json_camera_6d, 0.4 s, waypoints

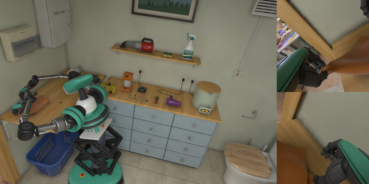R -1051 58 1737, -11 85 52, -99 -3 -16, 56, tips 15 11 124, 21 82 125, 4 82 125, -13 83 121, -27 85 109. L -983 173 1528, -27 81 51, 96 27 9, 0, tips 16 -43 122, 20 -58 126, 4 -56 125, -13 -50 122, -27 -53 110. Base. Camera 2011, 10 -85 -52
{"right": {"position": [-1.051, 0.058, 1.737], "rotation": [0.121, 0.529, -0.840, -0.987, -0.027, -0.159], "gripper": 0.056, "thumb": [0.015, 0.011, 0.124], "index": [0.021, 0.082, 0.125], "middle": [0.004, 0.082, 0.125], "ring": [-0.013, 0.083, 0.121], "little": [-0.027, 0.085, 0.109]}, "left": {"position": [-0.983, 0.173, 1.528], "rotation": [0.061, -0.516, 0.854, 0.960, 0.266, 0.093], "gripper": 0.000, "thumb": [0.016, -0.043, 0.122], "index": [0.020, -0.058, 0.126], "middle": [0.004, -0.056, 0.125], "ring": [-0.013, -0.050, 0.122], "little": [-0.027, -0.053, 0.110]}, "base": [0.000, 0.000, 0.000]}

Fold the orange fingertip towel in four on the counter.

{"right": {"position": [-1.063, 0.074, 1.726], "rotation": [0.078, 0.527, -0.846, -0.991, -0.050, -0.123], "gripper": 0.055, "thumb": [0.015, 0.012, 0.124], "index": [0.021, 0.082, 0.125], "middle": [0.004, 0.083, 0.125], "ring": [-0.013, 0.081, 0.121], "little": [-0.027, 0.084, 0.109]}, "left": {"position": [-0.983, 0.173, 1.528], "rotation": [0.060, -0.516, 0.854, 0.960, 0.266, 0.093], "gripper": 0.000, "thumb": [0.017, -0.057, 0.116], "index": [0.020, -0.046, 0.121], "middle": [0.004, -0.051, 0.122], "ring": [-0.013, -0.051, 0.122], "little": [-0.027, -0.053, 0.110]}, "base": [0.000, 0.000, 0.000]}
